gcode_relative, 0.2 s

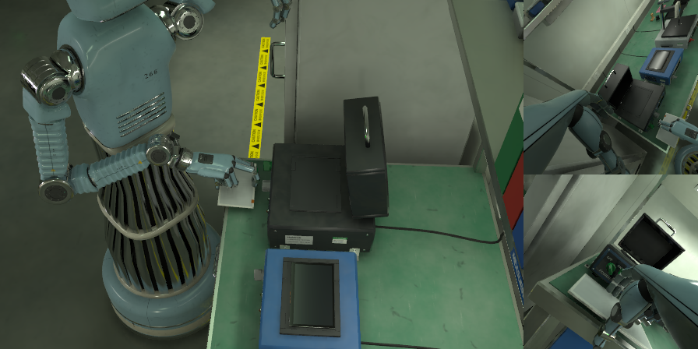R 312 136 825, 15 16 -98, 68 70 22, 89, tips 16 36 130, 25 141 128, 7 143 128, -10 65 58, -22 63 51. L 269 258 1332, -40 -15 -91, -85 -31 42, 108, tips 16 -23 126, 25 -155 127, 6 -155 127, -11 -156 122, -28 -156 103. Camera 1215 -524 2115, -51 43 -75, 66 75 -2

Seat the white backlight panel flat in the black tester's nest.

T1 G91 G1 X-1.5 Y-1.5 Z29.4 A-1.9 B1.9 C-0.5 S74.4
